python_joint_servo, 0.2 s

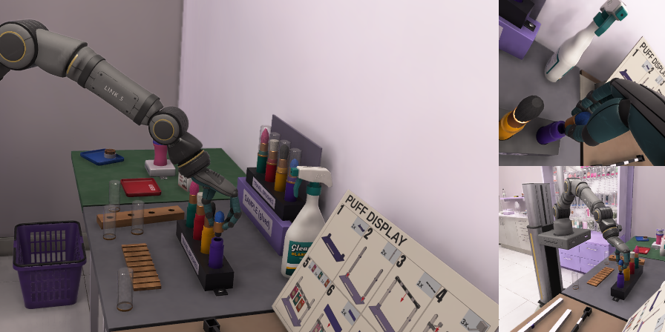R joints 27 49 -2 70 1 23 0, 608 -285 134, 1 -2 -100, 88 -48 2, 14, tips 13 25 104, 18 51 106, 4 53 105. Torso joints 520. Base. Camera 254 -1316 623, 35 88 -32, 94 -34 9
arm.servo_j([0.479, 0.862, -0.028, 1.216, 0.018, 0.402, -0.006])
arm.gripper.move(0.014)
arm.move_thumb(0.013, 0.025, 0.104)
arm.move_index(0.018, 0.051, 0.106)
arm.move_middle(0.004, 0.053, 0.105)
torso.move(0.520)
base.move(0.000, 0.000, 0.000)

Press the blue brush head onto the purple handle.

arm.servo_j([0.495, 0.859, -0.010, 1.232, 0.029, 0.382, -0.017])
arm.gripper.move(0.000)
arm.move_thumb(0.014, 0.035, 0.102)
arm.move_index(0.018, 0.045, 0.104)
arm.move_middle(0.004, 0.050, 0.104)
